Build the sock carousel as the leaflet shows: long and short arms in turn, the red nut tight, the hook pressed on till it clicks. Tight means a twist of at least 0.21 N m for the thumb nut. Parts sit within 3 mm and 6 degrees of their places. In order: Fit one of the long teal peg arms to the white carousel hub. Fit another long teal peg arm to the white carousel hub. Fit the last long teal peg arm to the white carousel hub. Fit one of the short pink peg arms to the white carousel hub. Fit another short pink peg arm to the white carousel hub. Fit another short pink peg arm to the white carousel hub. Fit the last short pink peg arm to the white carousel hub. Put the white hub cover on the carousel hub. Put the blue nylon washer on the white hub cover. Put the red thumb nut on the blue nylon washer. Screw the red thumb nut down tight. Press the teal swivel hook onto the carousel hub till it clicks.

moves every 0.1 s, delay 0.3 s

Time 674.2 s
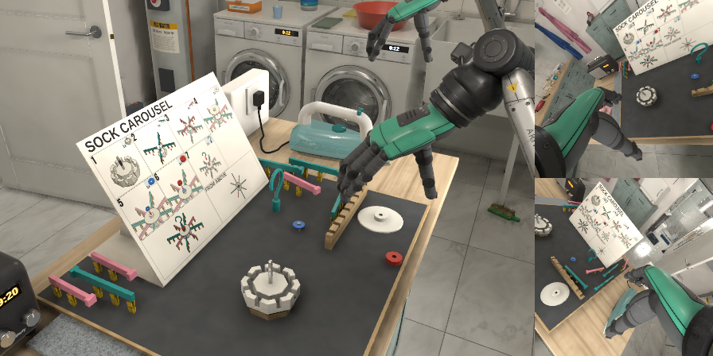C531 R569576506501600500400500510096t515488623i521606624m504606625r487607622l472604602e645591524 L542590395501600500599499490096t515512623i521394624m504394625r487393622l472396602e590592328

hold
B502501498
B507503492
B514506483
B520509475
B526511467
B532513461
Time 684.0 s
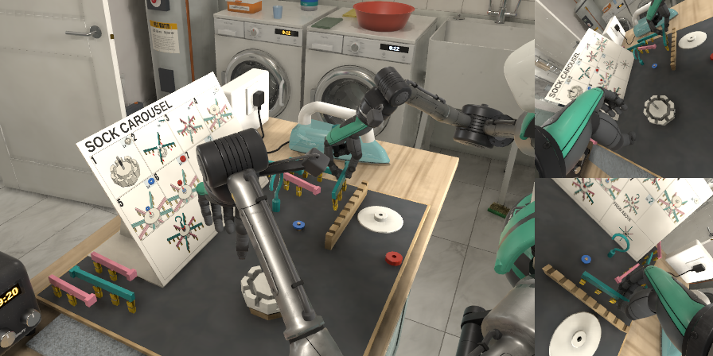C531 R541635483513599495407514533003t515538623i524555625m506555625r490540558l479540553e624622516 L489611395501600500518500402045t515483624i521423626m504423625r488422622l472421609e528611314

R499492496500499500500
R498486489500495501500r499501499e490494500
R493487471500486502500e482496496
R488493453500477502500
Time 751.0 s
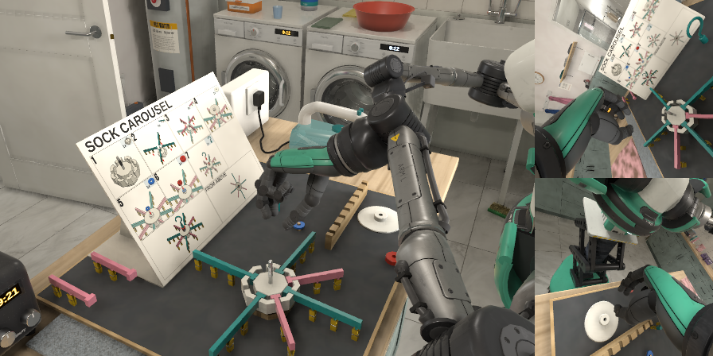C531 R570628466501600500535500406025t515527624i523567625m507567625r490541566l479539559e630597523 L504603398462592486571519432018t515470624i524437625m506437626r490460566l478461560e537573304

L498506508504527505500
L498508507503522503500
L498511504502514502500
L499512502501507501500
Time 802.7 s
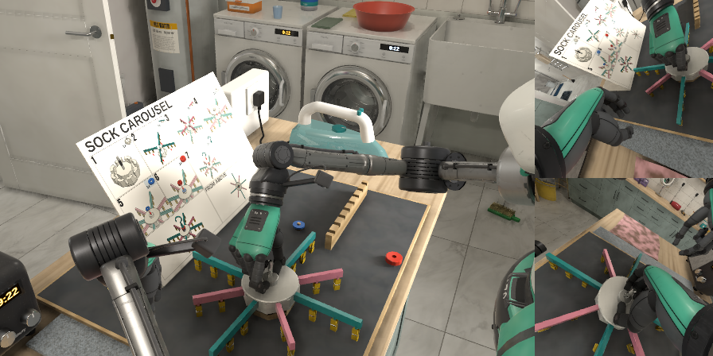C531 R501647408517598492455500411013t518527606i518565608m506545563r490543556l478542551e577620461 L458628377501600500519500402025t515473624i523433625m506434626r490460566l478461560e503612290

R500499500
R500496500t500499500i500501500
R500491500t500498500i500501500
R500482500t499495500i499505499m500500501
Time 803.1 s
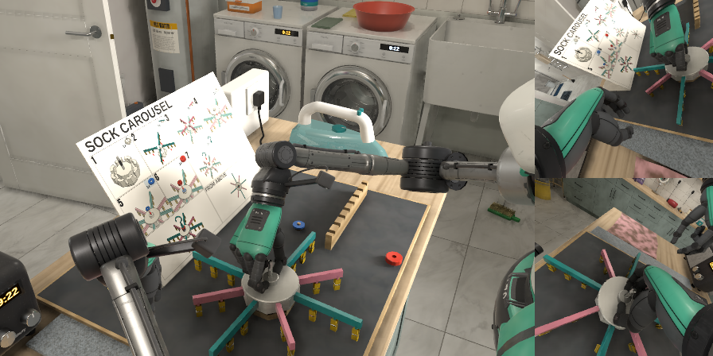C531 R501647408516598491452500412015t518527607i518567608m506545563r490543556l478542551e578620462 L458628377501600500519500402025t515473624i523433625m506434626r490460566l478461560e503612290

R501475502500502500500t499494500i499506500m500499505r500500503l500499501
R504469510500508500500t499496500m500500506r500498506l501498505e505486510
R507468522499515499500i500502500m500500506r500499504l501499504e515485517
R510472535499523499500m500499505r500498505
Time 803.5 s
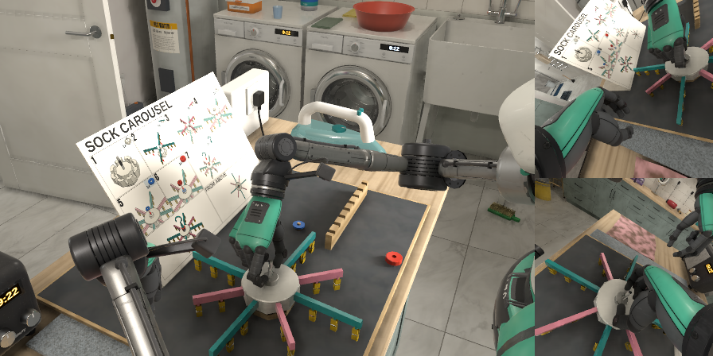C531 R501640408516598491451500413021t517522606i517571608m506545565r490543557l478541551e577618462 L457628377501600500519500402025t515473624i523433625m506434626r490460566l478461560e503612290

R512481544499528499500m500499504l501498503
R514488548499531500500m500499503r500498503l501498503
R514494549499532500500r500500502
R514498549500532500500m500500501r500500502l500500501
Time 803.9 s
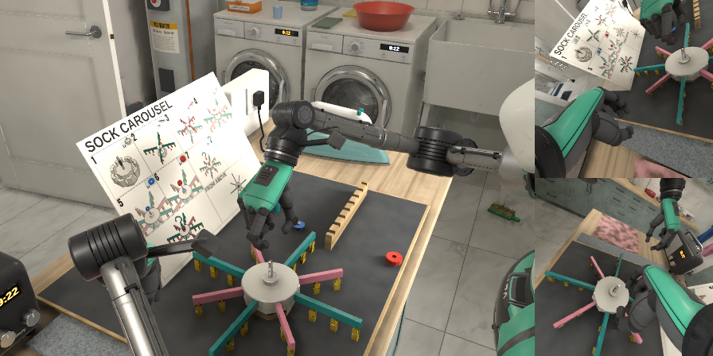C531 R504630418514598487431501427024t517520606i517573608m506544571r490541563l479540555e583613468 L457628377501600500519500402025t515473624i523433625m506434626r490460566l478461560e503612290

R514501548500531499500m500500501l500501501
R515505548499531499500
R515511547499531500500l500501501
R514521545500530500500
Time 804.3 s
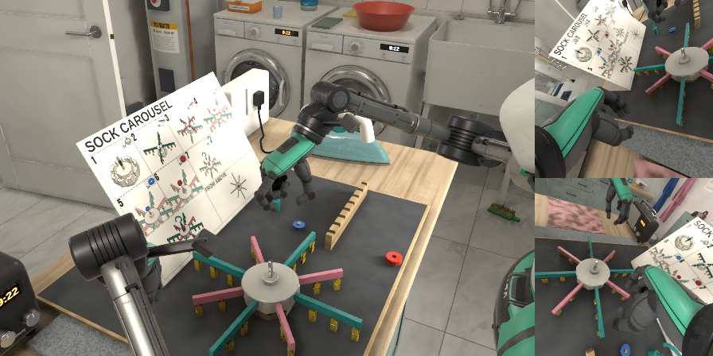C531 R509628439507598481406500466023t517520606i517573608m506544574r490540566l479538558e601612477 L458628377501600500519500402025t515473624i523433625m506434626r490460566l478461560e503612290

R512531538500526500500e534494502
R507537524500517500500e523497501
R503536511500508500500
R501529503
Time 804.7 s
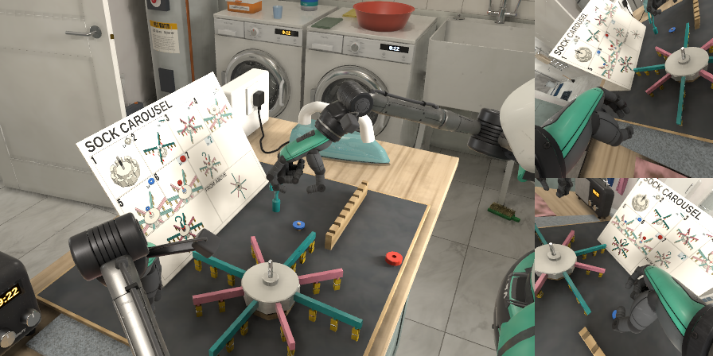C531 R514634458498598479400500509023t517520606i517573608m506544574r490540566l479539559e618609480 L458628377501600500519500402025t515473624i523433625m506434626r490460566l478461560e503612290

R500519501
R500510500
hold
hold
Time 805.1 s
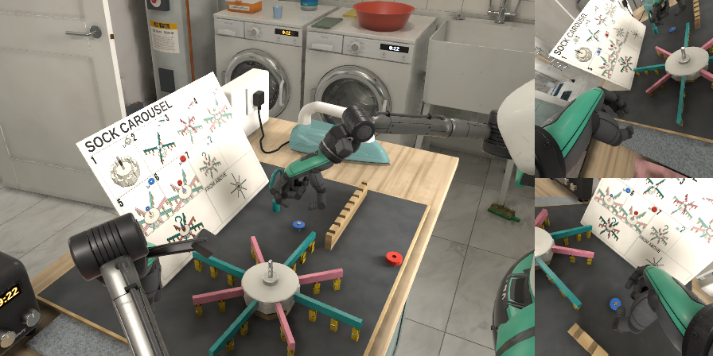C531 R515648462496598479402500520023t517520606i517573608m506544574r490540566l479539559e625610480 L457628377501600500519500402025t515473624i523433625m506434626r490460566l478461560e503612290

hold
R501504498
R501510496
R501516496501500500500
R501517498
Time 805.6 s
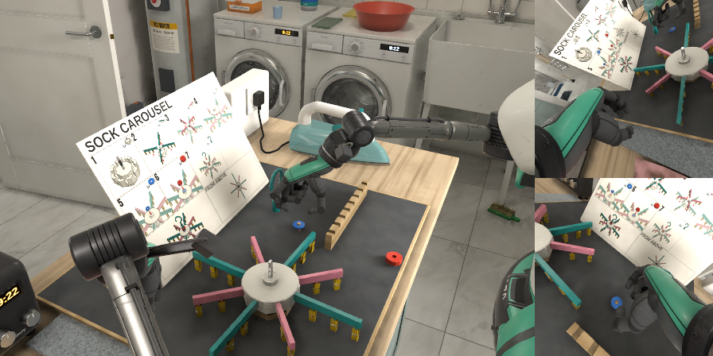C531 R515650462496598479402500520023t517520606i517573608m506544574r490540566l479539559e625610480 L457628377501600500519500402025t515473624i523433625m506434626r490460566l478461560e503612290

R501515499
R501511500t500503500i500497500
R500506500t500505500i500495500
R500503500i500495500
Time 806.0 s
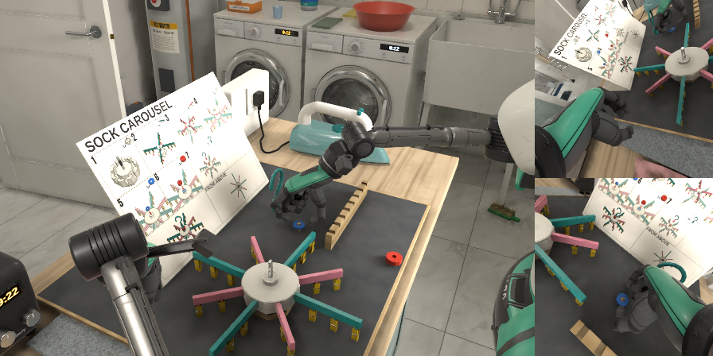C531 R516656461496598480402500520023t517520606i517573608m506544574r490540566l479539559e625611480 L458628377501600500519500402025t515473624i523433625m506434626r490460566l478461560e503612290

Rt501503500i501495500
Ri501495500
Rt501502500i501495500
Rt500503500i500495500
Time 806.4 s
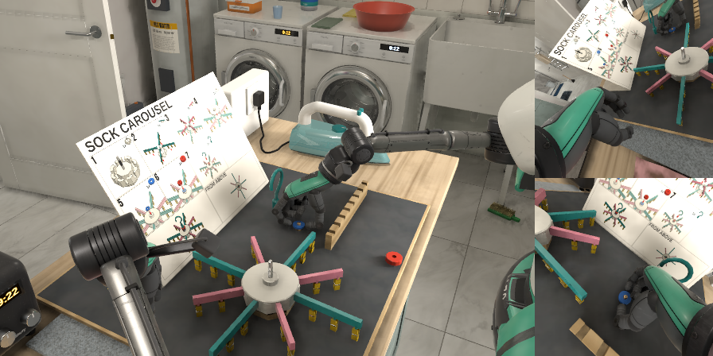C531 R516658461496598480402500520016t517525606i517568608m506544574r490540566l479539559e626612480 L458628377501600500519500402025t515473624i523433625m506434626r490460566l478461560e503612290

Rt500503500i499500500
Rt500499499i500499499
Rt500501499i501496498m500500499r500500499l500500499
Rt500504498i501493497m500500497r500500497l501500497
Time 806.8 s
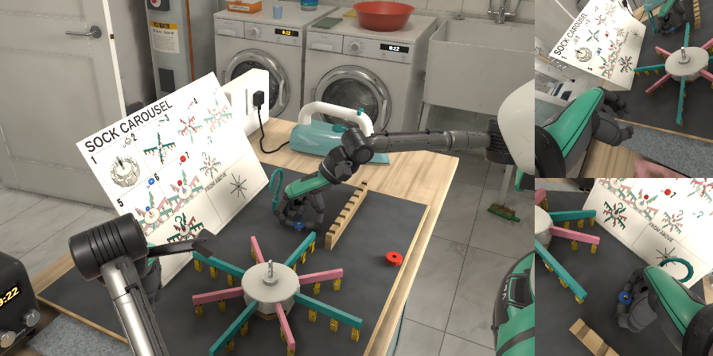C531 R516658461496598480402500520012t517527607i517564609m506544574r490540566l479539559e626612480 L457628377501600500519500402025t515473624i523433625m506434626r490460566l478461560e503612290

R500499500t500506498i501493497
R500497500m500500497r500500497l501501497
R501495500t500505499i501493498m500500497r500500497
R501493500i501494498m500500497r500500497l500500498
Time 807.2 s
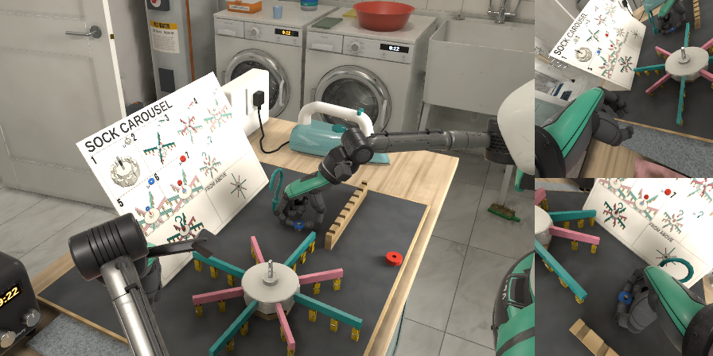C531 R516658461496598480402500520010t517528606i518563607m506544572r490540564l479539557e626612480 L457628377501600500519500402025t515473624i523433625m506434626r490460566l478461560e503612290

R500491500t500502499i500496499m500500497r500500497l500500498
R500486500t500501498m500500497l500500498
R500481500m500501498r500501499l500501499
R500482500r500502499
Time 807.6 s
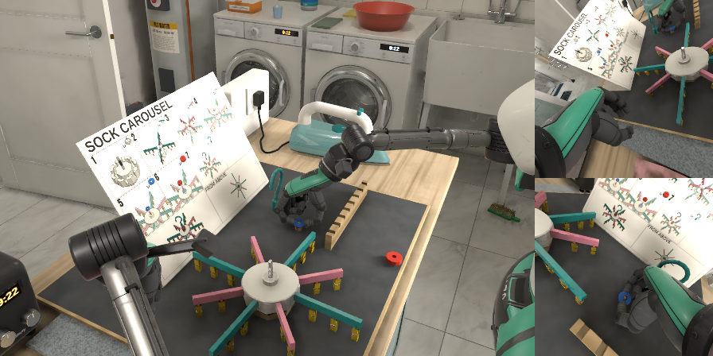C531 R516656461496598480402500520009t517529607i518563608m506544568r490540560l479540554e626612480 L457628377501600500519500402025t515473624i523433625m506434626r490460566l478461560e503612290

R500486499i500497499
R500491499
hold
hold
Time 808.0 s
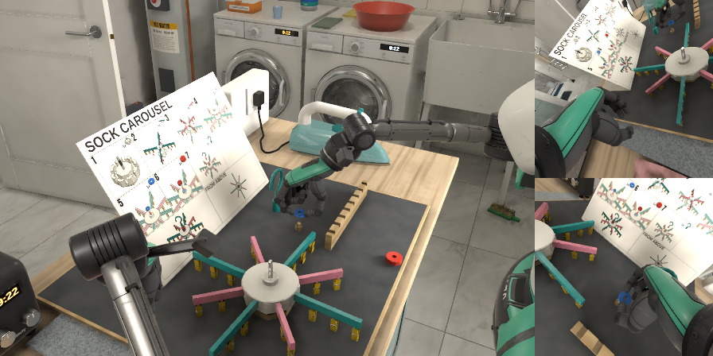C531 R516649461496598480402500520010t517528606i518563608m506545566r490541559l478541553e625610480 L458628377501600500519500402025t515473624i523433625m506434626r490460566l478461560e503612290

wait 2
R498496494500496500500
R496492485500490500500
R492489473500481500500
R489487463500474499500
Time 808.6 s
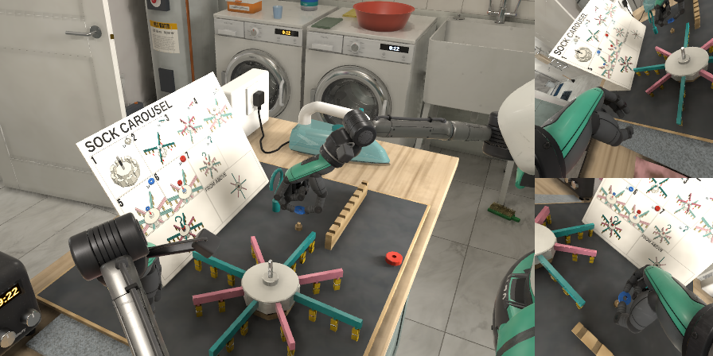C531 R516648461496598480402500520010t517528606i518563608m506545566r490542559l478541553e625610480 L458628377501600500519500402025t515473624i523433625m506434626r490460566l478461560e503612290

R487486456499470499500
R486486454499469500500
R486487453500469500500
R487487453500468500500e454502488
